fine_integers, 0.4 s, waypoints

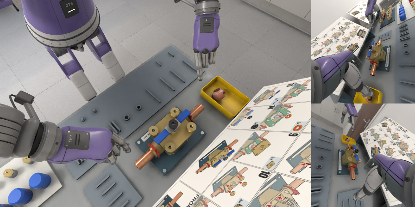R 496 -183 174, 10 0 -100, 56 83 6, 57, tips 15 -3 124, 15 95 125, 6 43 74, -10 40 66. L 464 178 169, 20 0 -98, -66 74 -13, 57, tips 15 2 124, 15 -96 125, 6 -44 74, -10 -40 66. Base. Camera 655 -160 605, -37 30 -88, 66 75 -2
49639,-18269,17377,8940,29126,500,5694,1508,-256,12442,1542,9548,12541,605,4330,7379,-971,4030,6576,46442,17754,16927,-10707,27493,-1016,5730,1522,228,12432,1520,-9612,12526,648,-4393,7417,-978,-3992,6575,0,0,0

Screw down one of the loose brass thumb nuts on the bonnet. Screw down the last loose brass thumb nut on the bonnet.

done
